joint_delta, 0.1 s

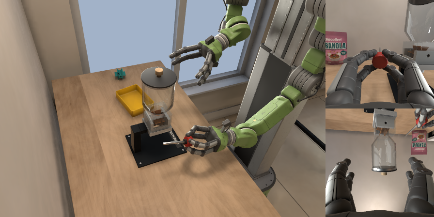R joints -54 -37 39 121 113 82 106, 436 18 1072, 91 16 -38, -17 98 0, 126, tips 18 -74 147, 18 74 147, -18 74 147, -18 -74 147. L joints 6 -35 30 67 -29 48 92, 503 199 902, 98 -7 21, -8 -100 0, 9, tips 20 12 145, 18 -13 146, -18 -10 145, -18 11 145. Torso joints 747. Base. Camera 848 670 1559, -34 -67 -66, -91 41 5

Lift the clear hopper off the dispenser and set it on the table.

R500500500500500500500500 L604515513479307539647491t498478488i500535479m500532480r500467480 B500500500
